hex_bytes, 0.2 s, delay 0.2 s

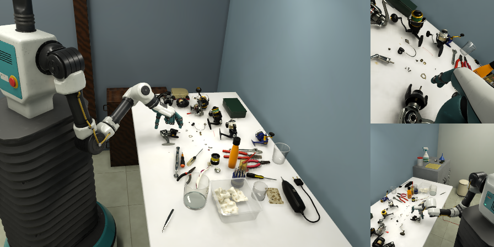R -21 810 1274, 12 99 -1, 99 -12 7, 96, tips 15 -10 124, 24 103 125, 6 104 125, -10 40 66, -21 39 60. Camera 877, 4 53 85, 100 -8 0

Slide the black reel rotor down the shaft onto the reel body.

81B80D80380A80C823000800800800800800800800800800800800800800800800
